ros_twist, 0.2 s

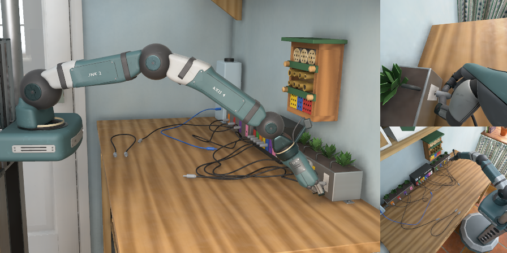R 851 -119 34, 66 48 -58, 8 -81 -57, 0, tips 17 36 106, 18 58 108, 7 45 63. Base. Camera 372 -1303 479, 8 97 -22, 100 -8 2

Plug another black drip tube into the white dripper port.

twist: {linear: {x: 0.038, y: 0.013, z: 0.007}, angular: {x: 0.00, y: 0.00, z: 0.00}}
gripper: {position: 0.000}
thumb: {thumb_x: 0.000, thumb_y: 0.000, thumb_z: 0.000}
index: {index_x: 0.000, index_y: 0.000, index_z: 0.000}
middle: {middle_x: 0.000, middle_y: 0.000, middle_z: 0.000}
cmd_vel: {linear: {x: -0.002, y: 0.000}, angular: {z: -0.01}}
